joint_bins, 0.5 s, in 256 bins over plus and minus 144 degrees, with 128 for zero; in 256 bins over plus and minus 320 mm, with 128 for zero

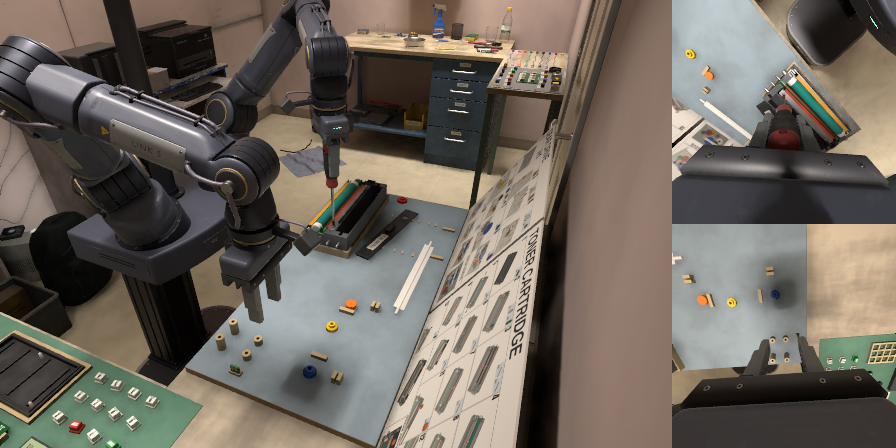R joints 28 29 28 82 -35 74 7, 504 -338 167, 0 0 -100, 1 -100 0, 40. L joints -4 37 42 87 -39 82 -85, 445 25 219, 0 0 -100, -65 76 0, 33. Torso joints 516. Base. Camera 818 -738 636, -36 75 -55, 91 42 -2

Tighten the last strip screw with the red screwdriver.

128 128 128 128 128 128 128 93 132 131 136 128 124 131 96 0 128 128 128 128
